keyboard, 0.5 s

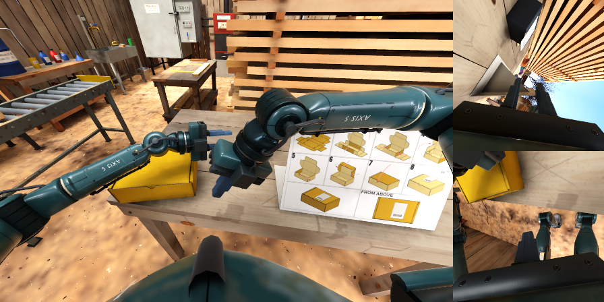R -19 292 196, -47 88 -6, 88 47 9, 0. L 3 292 392, 93 15 32, 4 -95 32, 30. Base. Camera 450, 0 66 75, 100 0 0

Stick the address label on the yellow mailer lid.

L> d61 f13 w41 k5 q9 j1
